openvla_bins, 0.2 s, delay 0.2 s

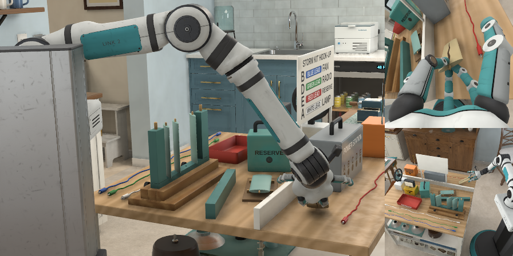R 319 168 1627, 22 33 92, -9 94 -32, 7, tips 0 -11 146, 89 -29 145, 7 9 146, -7 9 146, -89 -29 145. Base. Camera 620, -4 -98 -21

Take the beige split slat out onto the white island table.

128 132 127 128 128 128 0 128 118 134 128 128 128 131 135 133 124 134 133 128 128 128 128 128 128
